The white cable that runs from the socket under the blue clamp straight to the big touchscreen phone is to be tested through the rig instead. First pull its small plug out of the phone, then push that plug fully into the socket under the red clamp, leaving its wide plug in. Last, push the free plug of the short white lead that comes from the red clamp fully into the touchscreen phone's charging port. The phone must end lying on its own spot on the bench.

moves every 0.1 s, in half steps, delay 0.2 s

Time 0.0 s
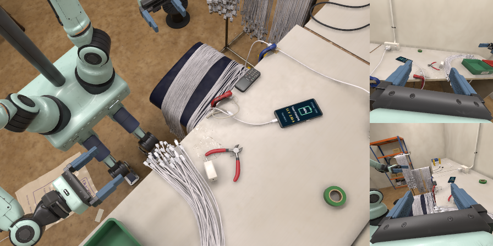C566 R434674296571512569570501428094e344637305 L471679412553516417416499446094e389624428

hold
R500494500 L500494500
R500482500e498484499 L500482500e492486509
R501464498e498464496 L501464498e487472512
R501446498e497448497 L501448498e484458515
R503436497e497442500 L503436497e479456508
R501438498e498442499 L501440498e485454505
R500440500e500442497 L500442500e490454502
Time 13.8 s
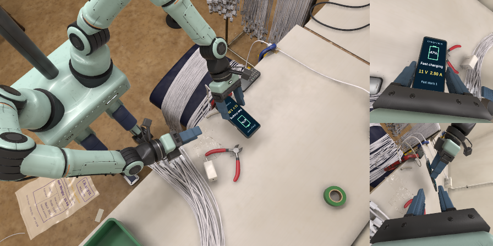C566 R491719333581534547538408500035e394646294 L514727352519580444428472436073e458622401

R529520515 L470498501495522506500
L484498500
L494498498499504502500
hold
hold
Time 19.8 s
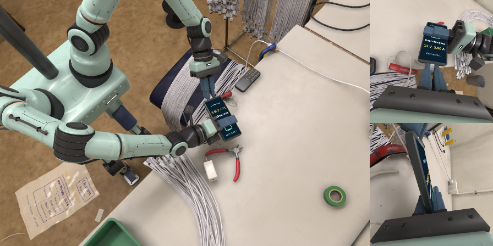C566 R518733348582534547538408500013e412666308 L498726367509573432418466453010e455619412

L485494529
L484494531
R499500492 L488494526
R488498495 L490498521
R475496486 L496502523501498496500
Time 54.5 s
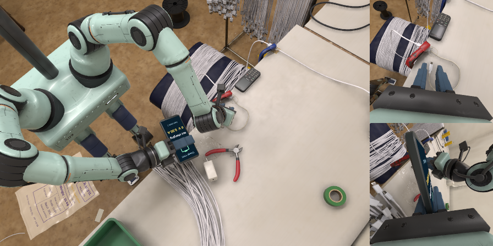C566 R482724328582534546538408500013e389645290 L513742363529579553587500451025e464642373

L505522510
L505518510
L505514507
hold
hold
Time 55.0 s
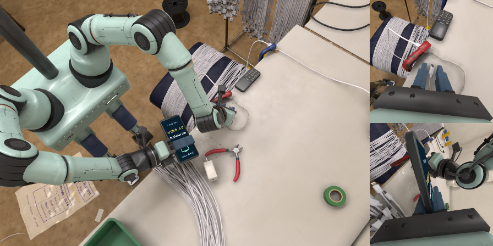C566 R482724328582534546538408500013e389645290 L514747365530579554587500451025e466645373

hold
L500498500
L500494500
hold
L500494500
hold
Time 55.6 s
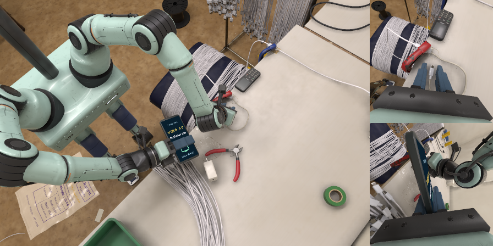C566 R482724328582534546538408500013e389645290 L515747366530579554587500451025e466645373

L500498500500500500497
L500500500500500500496
hold
L500500500500500500497
hold
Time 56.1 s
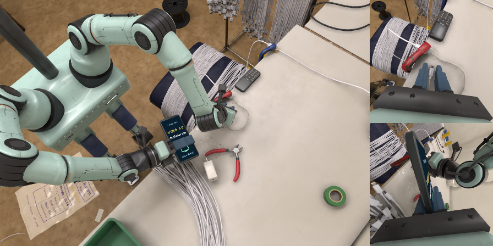C566 R482724328582534546538408500013e389645290 L515747366530579554587500451021e466644373

L500500500500500500497
hold
L500500500500500500497
hold
L500500500500500500497
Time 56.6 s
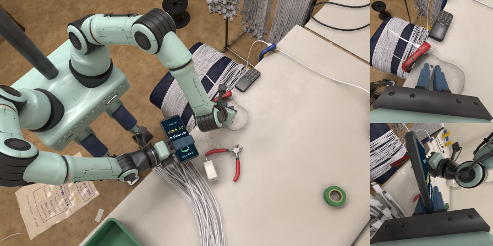C566 R482724328582534546538408500013e389645290 L515747366530579554587500451012e466644373

hold
hold
L500500500500500500496
L500500500500500500508
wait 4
L500504500
L500506500
L500508500
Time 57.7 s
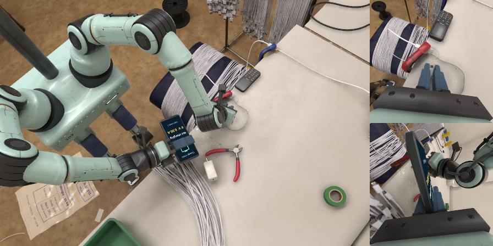C566 R482724328582534546538408500013e389645290 L515747366530579554587500451012e466644373

L500510500
L500510500
hold
hold
L502504501500500500490
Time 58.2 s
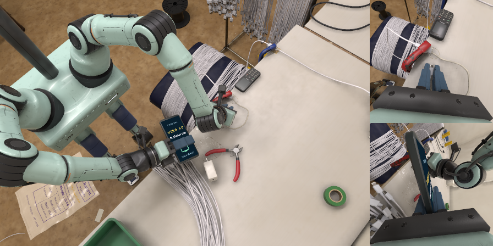C566 R482724328582534546538408500013e389645290 L515748366530579554587500451011e466645373

hold
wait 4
L500498503
L500492503
L500478500499506502500
L500464500496514502500
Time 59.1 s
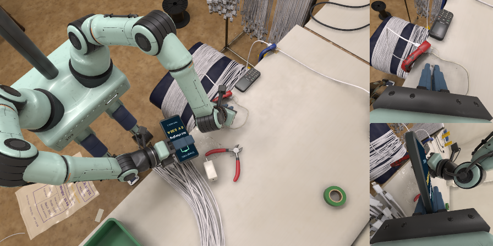C566 R482724328582534546538408500013e389645290 L515748366530579554587500451010e466645373

L498450499495528503500
L499444502492538503500
L497444500490552505500
L493450502489560506500
L488460505488566508500
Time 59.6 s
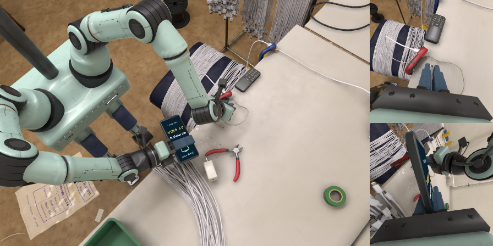C566 R482724328582534546538408500013e389645290 L515738366537581545577499437010e462633381

L483470507486568507500
L481478510485568508500
L478484510485570508500
L477486511485570508500
L475486510486572507500
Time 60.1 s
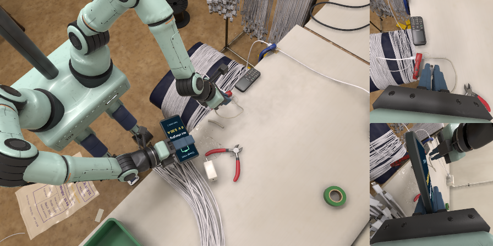C566 R482724328582534546538408500013e389645290 L512731367548586514536495407010e455620397

R507502504 L474484512486570507500
R515502508 L474486512488568508500
R521504513 L478488510488556508500
R524504513 L485490505490542505500e482486500
R522504514 L488492505492532503500e485488487
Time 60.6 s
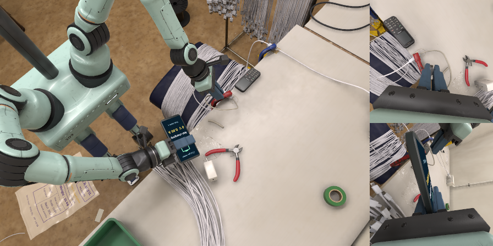C566 R484724328582534546538408500013e390646291 L506727370541589480484485402010e448614409

R524504513 L486494504495530503500
R527506515 L485494508495532503500
R544510525 L479490511492546506500
R563514537 L474486514489558506500
R580516546 L470486516488566508500
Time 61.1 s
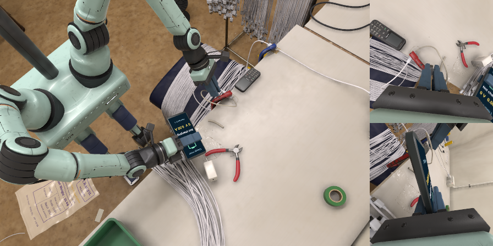C566 R488725331582534546538408500013e394648292 L503726370533588466462480410010e446612408

R584520547 L470486513488566508500
R584520547 L475488507488560508500
R581518544 L482490500489550506500
R572516539 L491496492493534505500
R560512534 L499498486495522503500
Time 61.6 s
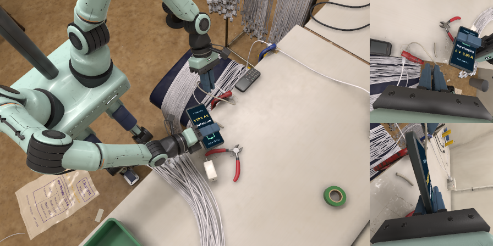C566 R507730341582534546538408500013e407660302 L497722373505585448425469442010e449614409

R543510524 L502500486
R528504517 L503500487
R516502506
hold
hold
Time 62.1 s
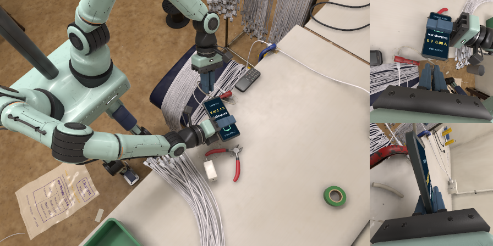C566 R517732347582534546538408500013e412666308 L497722371497583445419466453010e451615408

hold
L502502491501502498500
L506504484
L510504479
L510504482
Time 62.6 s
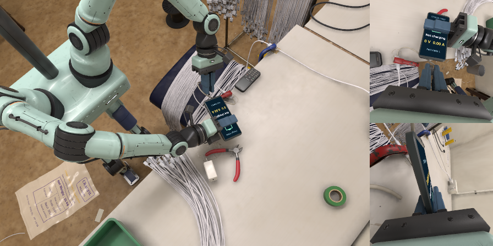C566 R518732348582534546538408500013e412666309 L497722370497584445418466453010e451616407

L506502487
L505502491
L504500495
L507502498
L509502502500500500500
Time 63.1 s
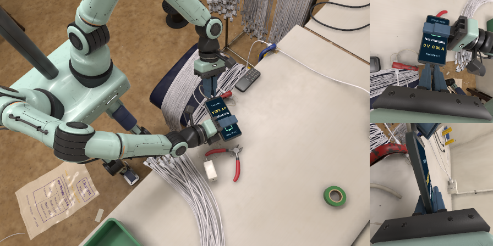C566 R518732347582534546538408500013e412666309 L499723367497584446418467454010e452617405

L510504504
R498498506502498501500 L510504504
R496498505 L509504502
hold
hold
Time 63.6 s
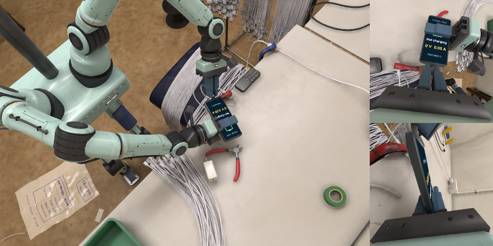C566 R518733347582534546539408500013e412666309 L500724367496584446418466454010e454618404

L503500500
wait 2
L500498497
L498496496
L497496495
L495496493
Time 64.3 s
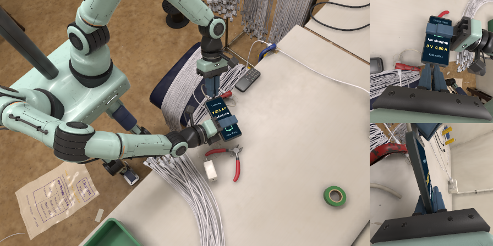C566 R518732347582534546539408499013e412666309 L500724368496584446418466454010e454618404

L494496492
L492494491
L491494492
L491496492
L491496492
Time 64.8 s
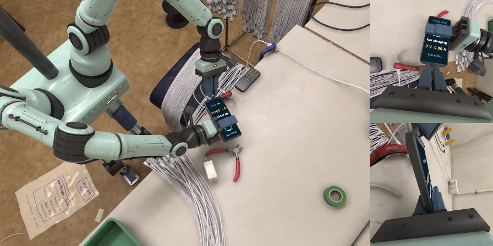C566 R518732347582534547539408499013e412666308 L499723367497584446418467453010e453617405

L494498492
L495498493
hold
hold
hold
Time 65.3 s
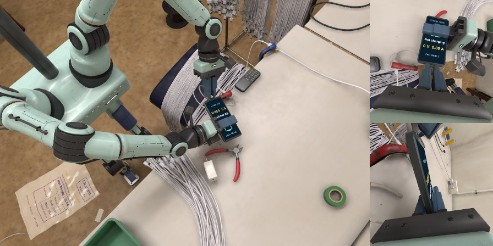C566 R518732347582534547539408500013e412666308 L498722366497584446418467453010e452616405

L498500499
L500502500
hold
L501502498
L504502498
L507504498
L507504501
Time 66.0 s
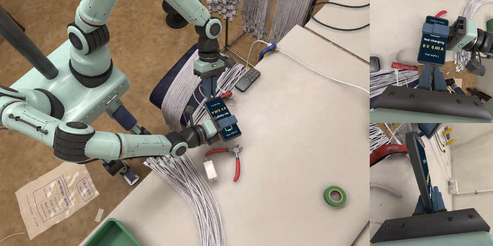C566 R518733347582534546539408500013e412666308 L498722367497584446418467454010e452616405

L509506502
L509504502
L509504502
L509502502
L510504504
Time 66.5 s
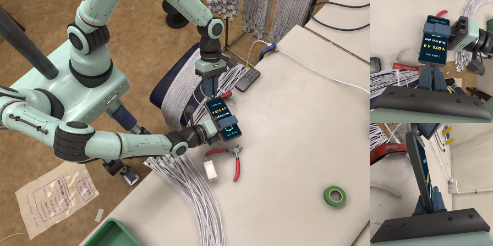C566 R519733347582534546539408500013e412666309 L499723367496584446418466454010e453617405

hold
hold
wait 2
L503500500
L500500497
L499500492
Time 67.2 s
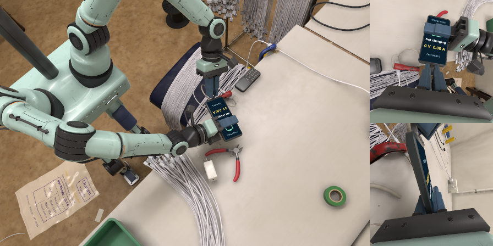C566 R519733347583535545539408500013e413666309 L500723367495584445418465455010e454618404

L501500487
L505500483
L508502478
L511504475
L514504472
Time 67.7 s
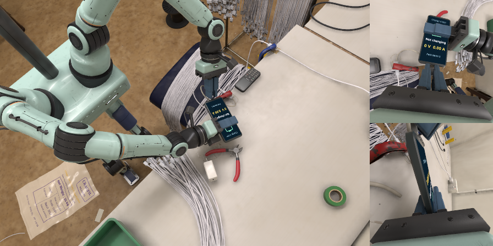C566 R519733346582534545539408500013e412666308 L500723366495584446418466454010e453617404

L514504472
L514504472
L511502475
hold
hold
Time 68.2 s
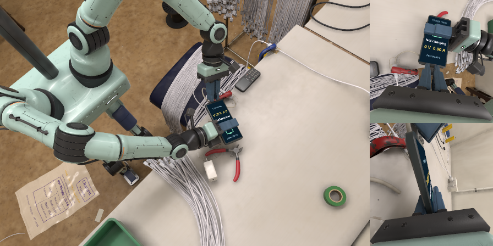C566 R519733344583535544539408500013e412667308 L501724364494585447418466454010e454618402

L513502476
L514502472
L514502472
L512502474
hold
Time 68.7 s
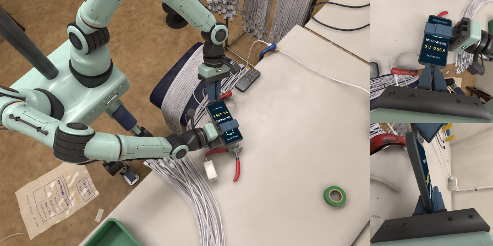C566 R519733343583535543539408500013e412667308 L501724363494585448418466454010e455619401

L511502475
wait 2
L511502475492498493500
L511502475490498494500
L512502474488500492500
L511502472487500491500
L512502471488500492500
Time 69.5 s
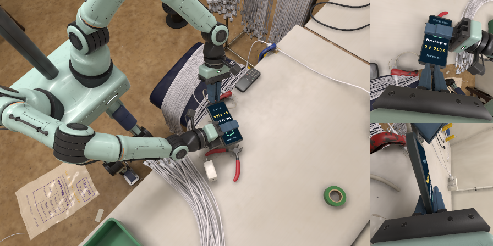C566 R519733343583535543539408500013e412667308 L501724363494585447418466454010e455619401

L511502470
hold
hold
hold
L507500483
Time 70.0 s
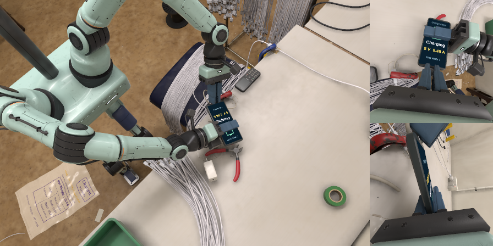C566 R519733343583535544539408500013e412667308 L502725362495583444417465456010e456620402

L504498490495498496500
L500496497497496497500
L497496503498496499500
L493496508500496497500
L492494512501498498500
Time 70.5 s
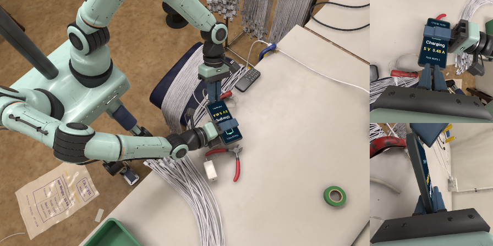C566 R519733345582535545539408500013e412667308 L501724363495583445417466455010e455619402

L491494513
L492496515502498501500
L494498510
hold
hold
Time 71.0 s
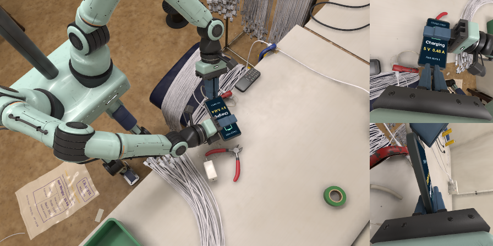C566 R518732348581534547539408499013e412666308 L500723366497584445418467453010e453617404

hold
L498500499
L501500496502502501540
L502500494500502500540
L503500497500500500540
